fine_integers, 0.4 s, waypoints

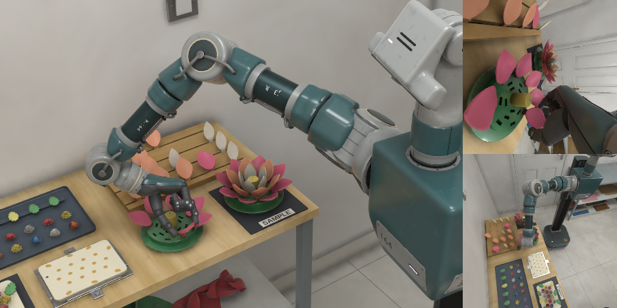R 337 -429 59, -19 61 -77, -96 -27 2, 27, tips 16 18 125, 15 75 125, 6 45 64, -10 42 57, -22 41 52. Base. Camera 659 681 1035, -30 -76 -57, -91 40 -5
33682,-42940,5876,-20963,15949,7712,2679,1575,1784,12490,1509,7463,12550,641,4463,6399,-970,4231,5741,-2182,4138,5181,0,0,0

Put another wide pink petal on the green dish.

33686,-42948,5819,-20832,16003,7731,2868,1655,1715,12484,1546,7634,12536,643,4471,6401,-981,4207,5735,-2153,4140,5170,24,-8,3
